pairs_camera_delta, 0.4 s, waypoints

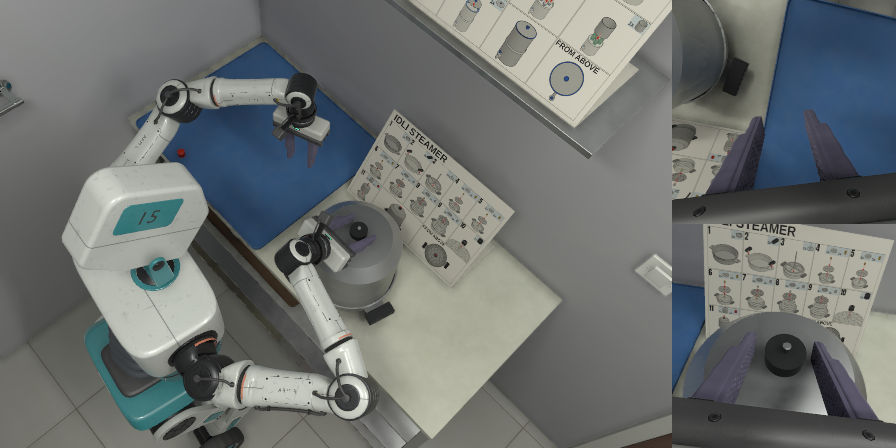R 57 14 1457, 56 -21 80, 68 67 -30, 64. L -89 -170 1548, -6 46 88, -89 -42 16, 47. Base. Camera 2394, 6 -46 -88

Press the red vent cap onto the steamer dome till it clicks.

R: position x=-3 y=+2 z=-3 | L: position x=+0 y=+0 z=+0 | base forward=+0 left=+0 turn_left=+0.0
